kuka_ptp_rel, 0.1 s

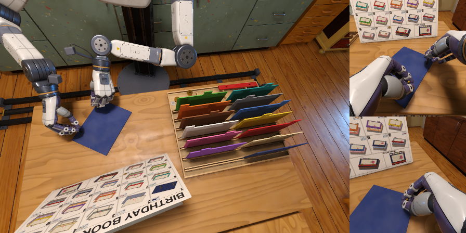R joints 55 36 -68 94 32 -51 90, 653 -79 55, 15 54 -83, 96 -28 0, 0, tips 16 40 124, 21 51 125, 4 54 125, -12 48 122, -28 50 109. L joints 42 14 -68 108 -1 -92 117, 535 -47 54, 33 -45 -83, -81 -59 0, 0, tips 16 -41 124, 21 -53 125, 4 -54 125, -13 -49 122, -28 -52 109. Torso joints 651. Base. Camera 815 269 656, -40 3 -92, -11 99 8

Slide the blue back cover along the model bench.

R: SET_thumb({thumb_x 0.0, thumb_y -6.1, thumb_z 2.1})
R: SET_index({index_x 0.0, index_y 3.6, index_z 1.3})
R: SET_middle({middle_x -0.5, middle_y 4.4, middle_z 2.0})
L: SET_thumb({thumb_x 2.0, thumb_y 3.9, thumb_z 2.0})
L: SET_index({index_x 0.5, index_y -3.3, index_z 1.2})
L: SET_middle({middle_x -0.8, middle_y -2.1, middle_z 1.3})
